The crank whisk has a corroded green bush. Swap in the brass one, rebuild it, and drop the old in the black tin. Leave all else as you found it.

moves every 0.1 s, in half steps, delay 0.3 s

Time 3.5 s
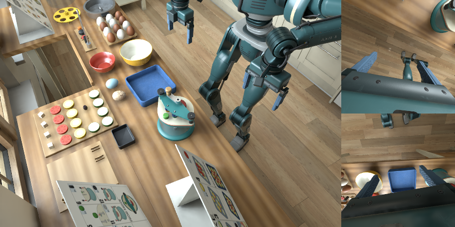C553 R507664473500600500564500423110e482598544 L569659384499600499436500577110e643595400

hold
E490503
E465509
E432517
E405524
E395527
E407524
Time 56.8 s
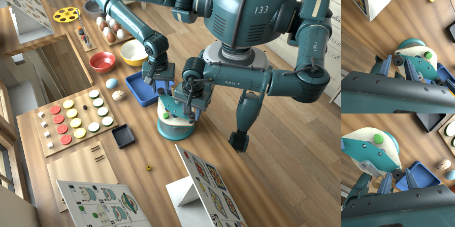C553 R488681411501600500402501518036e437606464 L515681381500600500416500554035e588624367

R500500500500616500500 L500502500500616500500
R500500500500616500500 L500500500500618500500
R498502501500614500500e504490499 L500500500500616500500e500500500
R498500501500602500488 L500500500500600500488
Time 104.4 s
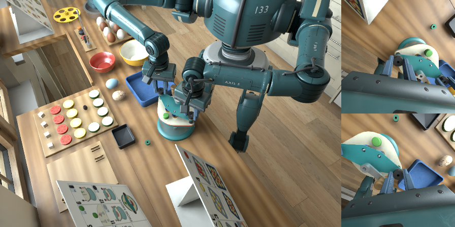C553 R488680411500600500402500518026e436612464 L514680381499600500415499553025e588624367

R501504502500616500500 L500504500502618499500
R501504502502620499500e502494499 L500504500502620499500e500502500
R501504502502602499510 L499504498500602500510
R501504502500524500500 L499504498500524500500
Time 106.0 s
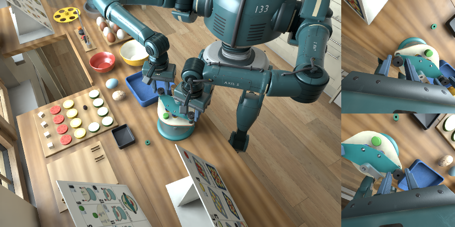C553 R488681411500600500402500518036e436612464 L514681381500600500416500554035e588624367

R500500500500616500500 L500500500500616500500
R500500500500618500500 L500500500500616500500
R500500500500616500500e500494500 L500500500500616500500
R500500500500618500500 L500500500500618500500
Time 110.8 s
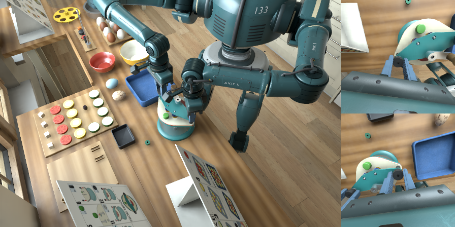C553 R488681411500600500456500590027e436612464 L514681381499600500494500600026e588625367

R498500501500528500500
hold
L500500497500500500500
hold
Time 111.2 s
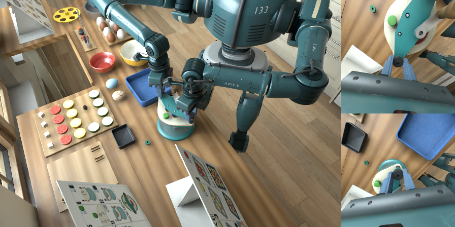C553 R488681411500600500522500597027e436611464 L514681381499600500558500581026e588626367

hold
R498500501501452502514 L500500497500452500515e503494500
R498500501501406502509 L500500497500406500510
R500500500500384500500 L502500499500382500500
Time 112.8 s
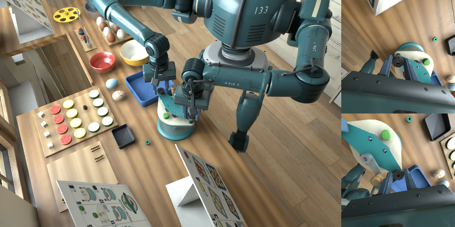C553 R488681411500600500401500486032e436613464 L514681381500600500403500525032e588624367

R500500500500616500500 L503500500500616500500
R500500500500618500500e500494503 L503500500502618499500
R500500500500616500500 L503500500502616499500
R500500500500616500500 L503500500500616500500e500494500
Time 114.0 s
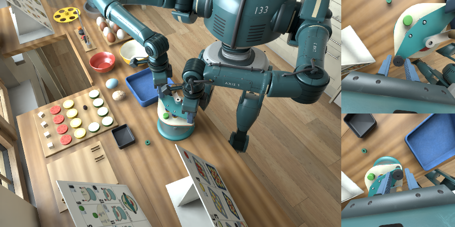C553 R488681411500600500476500597037e436611464 L515681381500600500514500599036e588625367

R500500500500384500500 L500500500500384500500
R500500500500384500500 L500500500500384500500
R500500500500400500487e500500500 L500500500500400500488e499496498
R500500500500476500500 L500500500500476500500
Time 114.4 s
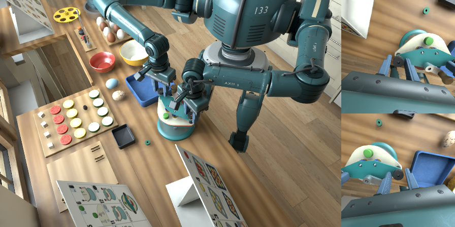C553 R488681411500600500417500556037e436612464 L515681381500600500444500583036e588624367

R500500500500562500500 L500500500500562500500
R501500502500606500500 L500500500500606500500
R501500502500616500500e501492502 L500500500500616500500e500498497
R501500502500616500500 L500500500500616500496
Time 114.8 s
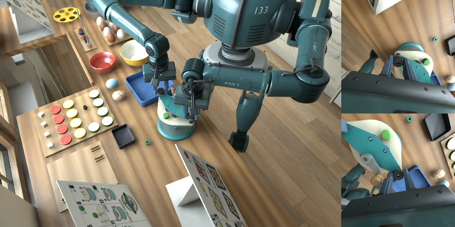C553 R488681411500600500401500486028e436613464 L514681381500600500403500524027e588624367

R501500502500618500500 L500500500500618500500
R501500502500616500500 L502500499500616500500
R501500502500616500500e502494499 L502500499500618500500e500498500
R501500502500616500500 L502500499500616500500
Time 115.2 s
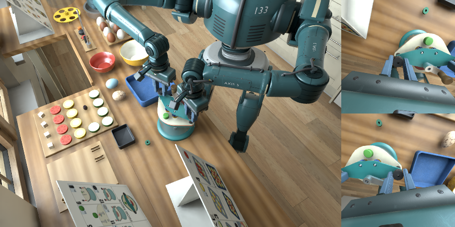C553 R488681411500600500423500564027e436612464 L514681381500600500453500588027e588625367

R501500502500602500515 L502500499500600500515
R501500502500526500509 L502500499500524500509
R502500499500440500500e500498500 L500500500500440500500e500496500
R499500498500392500500 L500500500500394500500
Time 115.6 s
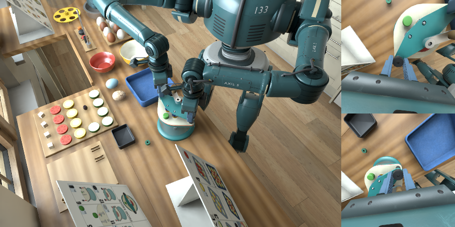C553 R488681411500600500496500600027e436611464 L514681381500600500534500594027e588625367

R499500498500382500500 L500500500500384500500
R500500500500384500500e498502501 L500500500500384500500
R500500500500384500500 L500500500500382500500e500496500
R500500500500384500500 L500500500500384500500
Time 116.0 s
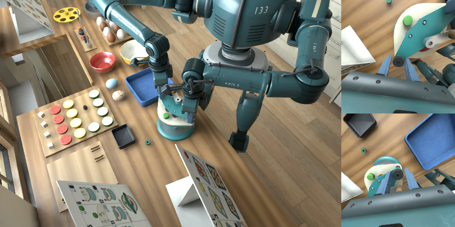C553 R488681411500600500476500597036e436611464 L514681381500600500514500599036e588625367

R500500500500384500500 L500500500500384500500
R500500500500384500500e500506503 L500502500500384500500e500496500
R500500500500398500487 L500500500500398500487
R500500500500476500500 L500498500500476500500
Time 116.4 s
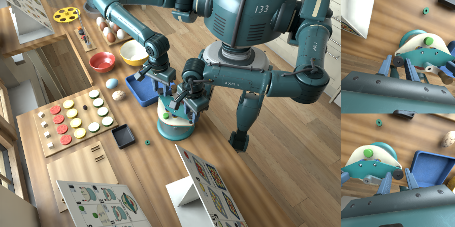C553 R488681411500600500412500547036e436611463 L515681381500600500436500577036e588625367

R500500500500562500500 L498498501500562500500
R501500502500608500500e500496500 L500500500500608500500
R500500500500614500500 L500500500500616500500
R500500500500618500500 L501500502500618500500e500496500
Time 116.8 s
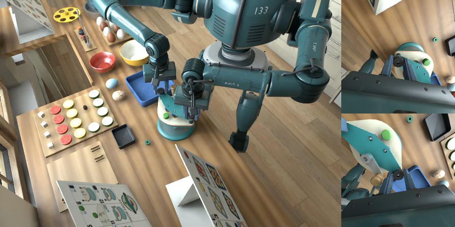C553 R488681411500600500400500490027e436613464 L514681381500600500404500528026e588624367

R500500500500618500500e502494499 L503500500500616500500
R500500500500616500500 L502500499502614499500
R500500500500614500500 L502500499502616499500
R500500500500616500500e500496503 L502500499500616500500
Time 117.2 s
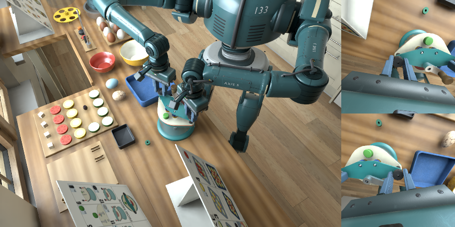C553 R488681411500600500424500565027e436612464 L514681381499600500454500589025e588625367

R500500500498602501515 L502500499500600500510
R500500500498524501509 L502500499500524500500
R500500500500438500500 L500500500500440500500e498494501
R500500500502392499500 L500500500499394498500
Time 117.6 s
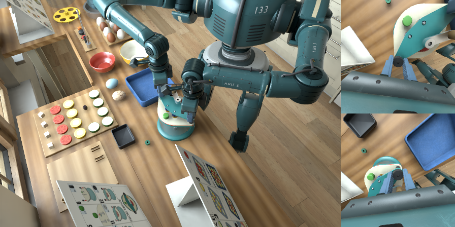C553 R488681411500600500496500600027e436611464 L514681381500600500534500594025e588625367

R500500500500384500500e500500500 L500500500499384498500
R500500500500386500500 L500500500500384500500
R501500502500386500500 L500500500498384501500
R500500500500384500500e500502500 L500500500498384501500e500496500
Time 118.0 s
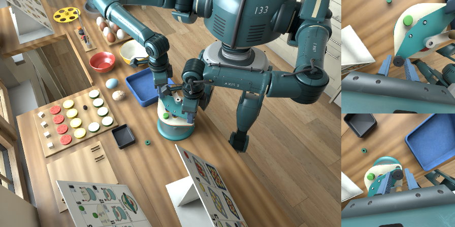C553 R488681411500600500475500597036e436612463 L515681381500600500514500599035e588625367

R500500500500384500500 L498500501500384500500
R500500500500384500500 L500500500500386500500
R500502500500390500500 L500500500500392500500e500496500
R500500500500430500500 L500500500500430500500
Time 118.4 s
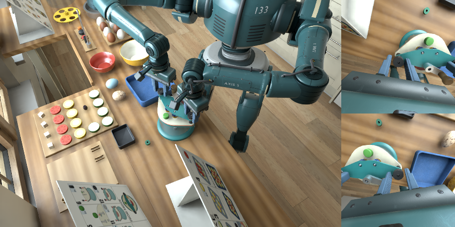C553 R488682411500600500417500556036e436612464 L515681381500600500444500583035e588625367

R500500500500472500500
L500502500500496500500
L500500500
hold
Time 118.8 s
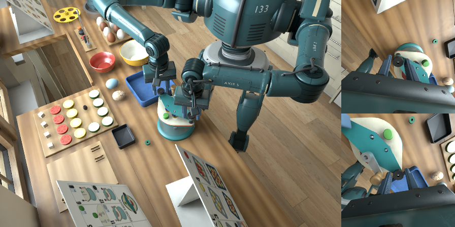C553 R488681411500600500403500478036e436613463 L514681381500600500401500516035e588624367

R500498500500508500488 L500500500500508500488
R500498500500546500500 L500500500500546500500
R499500498500590500500 L500500500500588500500
R502500499500612500500e500492503 L501500502500610500500
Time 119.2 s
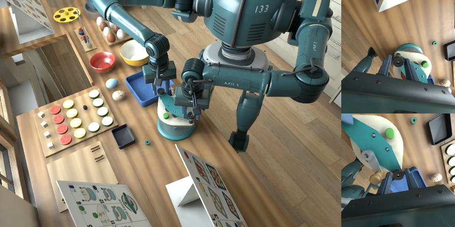C553 R488682411500600500403500476035e436613463 L514682381500600500401500515035e588624367

R500500500500616500500 L501498502500616500500e500498500
R500500500500614500500 L501498502502616499500
R500500500500616500500 L501498502502618499500
R500498500500616500500 L501498502500616500500e500496500
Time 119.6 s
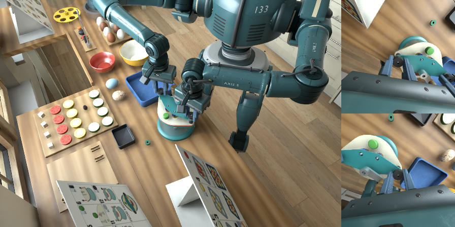C553 R488682411500600500407500538027e436612463 L514682381500600499428500569026e588625367

R500498500500618500500e503494497 L501498502500616500500
R500498500498616501500 L500498500500616500500
R499498498498600501510 L500498500500602500509
R500498500500524500500 L500498500500524500500
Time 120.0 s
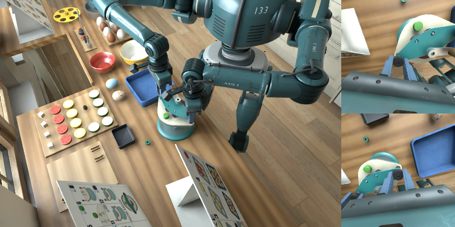C553 R488682411501600500466500594026e436612464 L514682381499600500504500600026e588625367

R500500500502438499500e502498499 L500500500500438500500
R500500500500394500500 L500500500500392500500
R500500500500384500500 L500500500500384500500e498494501
R501500502500384500500e498502501 L500500500500384500500
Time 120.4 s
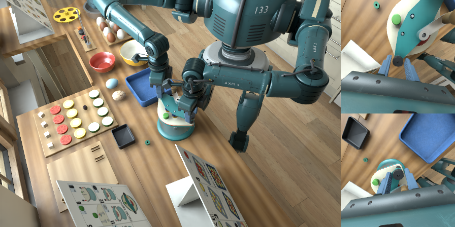C553 R488681411500600500506500600036e436612464 L514681381500600500543500590035e588625367

R500500500500384500500 L500500500500384500500
R500500500500384500500 L500500500500384500500
R500502500500384500500 L501502502500386500500
R500500500500384500500e500500500 L500500500500384500500
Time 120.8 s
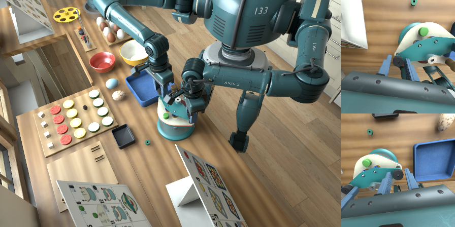C553 R488681411500600500431500572036e436612464 L514681381500600500463500593035e588624367

R500500500500400500488 L500500500500398500488
R500500500500476500500 L500500500500476500500
R500500500500560500500 L500500500500562500500e500496500
R500500500500608500500 L500500500500608500500
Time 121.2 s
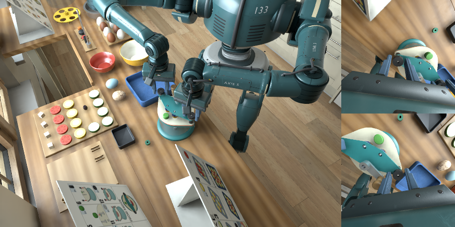C553 R488681411500600500400500498034e436613464 L514681381500600500407500536035e588625367

R500500500500616500500e503494497 L500500500500616500500
R500500500500616500500 L500500500500616500500
R500500500500616500500 L498500501500616500500
R500500500500618500500e502494499 L498500501502616499500e498498504
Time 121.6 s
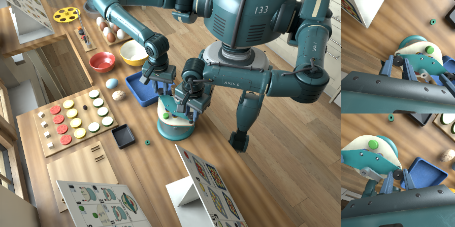C553 R488681411500600500408500539027e436613464 L515681381500600500429500571027e588624367

R500500500500618500500 L498500501502618499500
R500500500500616500500 L498500501500618500500
R502500499500600500515 L498500501501600502514
R502500499500524500509e502492499 L498500501501524502509
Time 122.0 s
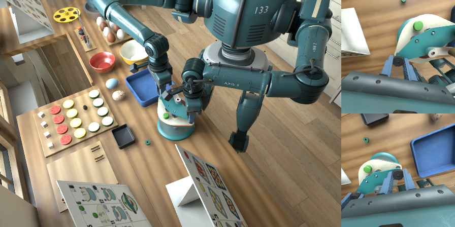C553 R488681411500600500467500594027e436612464 L515681381500600500504500600027e588625367

R500500500500440500500 L500500500500440500500e498496501
R500500500500392500500 L502500499500392500500
R500500500500382500500 L500500500500382500500
R499500498500382500500e500506497 L500500500500382500500e500496500
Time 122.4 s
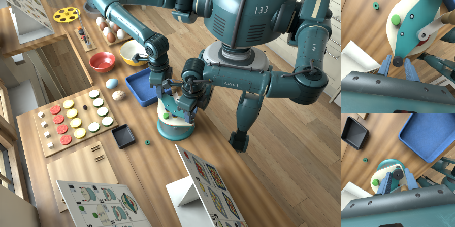C553 R488681411500600500507500600036e436611464 L514681381500600500544500590036e588626367

R500500500500384500500 L500500500500382500500
R500500500500384500500 L500500500500384500500
R498500501500384500500e500504500 L500500500500384500500e500496503
R500500500500384500500 L500500500500384500500
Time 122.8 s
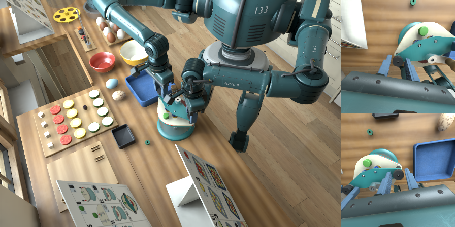C553 R488681410500600500431500572036e436612464 L514681381500600500463500593036e588625367

R500500500500400500488 L500500500500400500487
R500500500500476500500e500498500 L500500500500476500500
R500500500500562500500 L500500500500562500500
R500500500500608500500 L500500500500608500500
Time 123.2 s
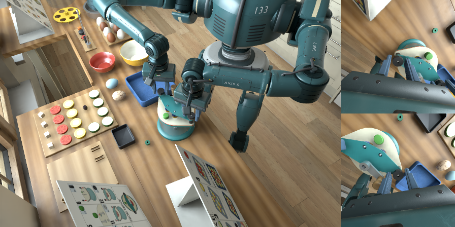C553 R488681411500600500400500498036e436613463 L514681381500600500407500536035e588624367

R500502500500614500500e500494503 L500500500500616500500e500498497
R500500500498614501500 L500500500500616500500
R500500500500616500500 L498500501500618500500
R500500500500616500500e502496499 L498500501500616500500e498500501
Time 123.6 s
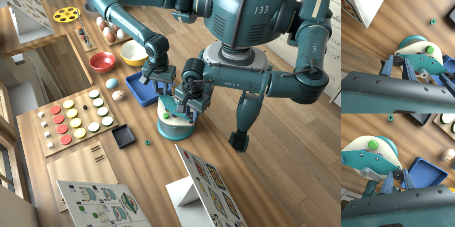C553 R488681411500600500408500538026e436613463 L515681381500600500429500570027e588625367

R502500499500618500500 L498500501500618500500
R502500499500616500500 L498500501500616500500
R502500499500600500510e500492500 L498500501500600500514
R502500499500524500500 L498500501500524500509
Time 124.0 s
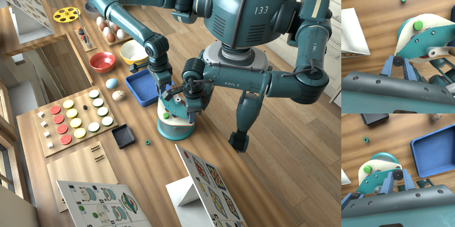C553 R488681411500600500467500594026e436612464 L515682381500600500505500600027e588625367

R502500499500440500500 L500500500500438500500e498496501
R500502500500394500500 L500500500500394500500
R498500501500384500500 L500500500500386500500
R498500501500382500500e498502501 L500500500500382500500e500496503
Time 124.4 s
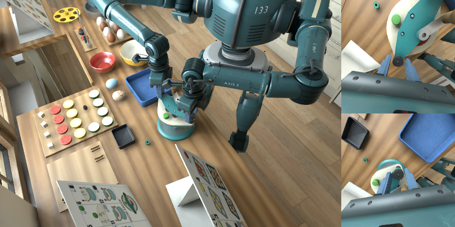C553 R488681411500600500506500600036e436611463 L514681381500600499543501590036e588626367

R500500500500384500500 L500500500500382500500
R500500500500386500500 L500500500500384500500
R500500500500384500500e500502500 L500502500500386500500e500498503
R500500500500384500500 L500500500500384500500
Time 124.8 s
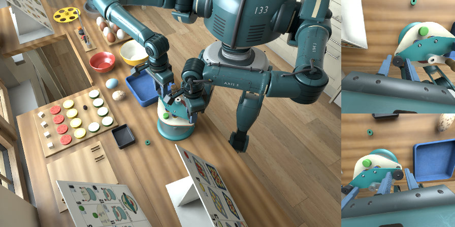C553 R488681411500600500431500572036e436612464 L514681381500600500463500593036e588625367

R500500500500400500488 L500498500500400500488
R500500500500478500500 L500500500500476500500
R500500500500560500500e502494499 L500500500500560500500e500498503
R500500500500606500500 L500500500500608500500
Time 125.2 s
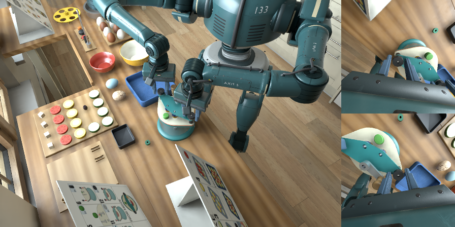C553 R488682411500600500400500498036e436613463 L514682381500600500407500536036e588625367

R500500500500618500500 L500500500501618502500
R500500500500618500500e500496500 L500500500501616502500e500500503
R500500500500616500500 L498500501500616500500
R500500500500616500500 L498500501500618500500
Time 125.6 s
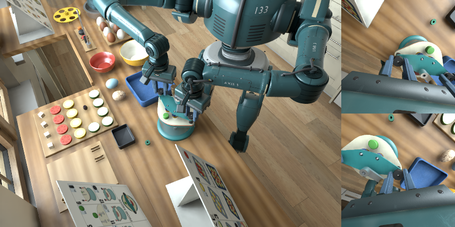C553 R488682411500600500404500528027e436612464 L515681381500600500422500562026e588625367

R500500500500616500500e503496497 L498500501500618500500
R500500500500616500500 L498500501500616500500
R500500500500608500500 L498500501500608500500e500500500
R500500500500572500500 L498500501500572500500
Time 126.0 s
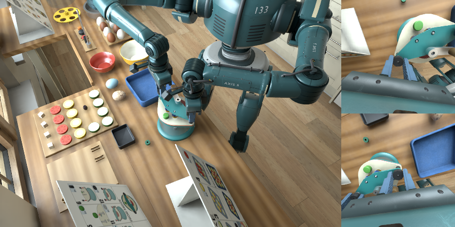C553 R488682411500600500457500590027e436612464 L515682381500600500494500600026e588625367

hold
hold
hold
R502500499500454500515 L498500501501454502510
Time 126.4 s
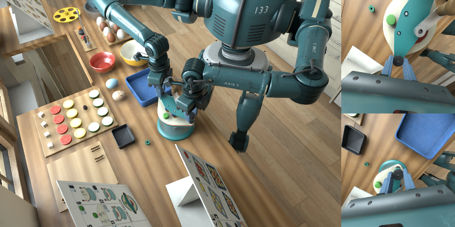C553 R488682411500600500528500596027e436611464 L515682381500600499562501578026e588625367

R502500499500408500509e502500496 L498500501501406502500e500496497
R500500500500386500500 L500500500500384500500
R500500500500384500500 L502500499500384500500
R498502501500384500500e500504500 L500500500500386500500
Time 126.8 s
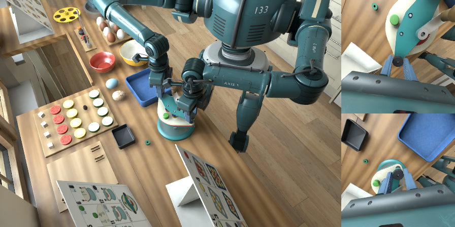C553 R488682411500600500507500600035e436612464 L514682381499600500545500589033e588626367

R500502500500384500500e500500500 L500500500500384500500e500496500
R500500500500384500500 L500500500500384500500
R500500500500384500500 L500500500500384500500
R500500500500382500500e498502501 L500500500500382500500e500496500
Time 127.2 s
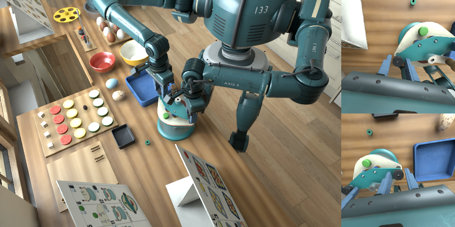C553 R488682411500600500431500573036e436612463 L514682381500600500464500593036e588625367

R500500500500398500488 L500500500500398500488
R500500500500476500500 L500500500500476500500
R500500500500562500500 L500502500500562500500
R500500500500606500500e500492503 L500502500500606500500e500500497
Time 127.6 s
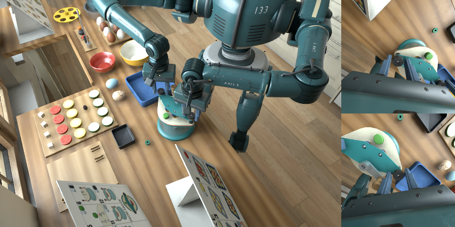C553 R488682411500600500400500498036e436613463 L514682381500600500407500536036e588625367

R500500500500614500500 L500502500500616500500
R500500500500616500500 L500502500500616500496
R500500500500616500500 L498502501502616499500
R502502499500616500500e502494499 L498502501502616499500e497498500
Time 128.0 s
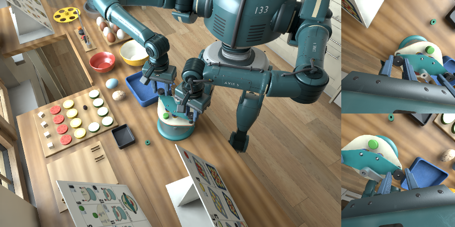C553 R488682411500600500408500538035e436613463 L515682381500600500429500570027e588625367

R502502499500616500500 L498502501501618502500
R502502499500616500497 L498502501501618502500
R502502499500602500510 L498502501500602500514
R502502499500524500500e498494501 L498502501500524500509e497498500
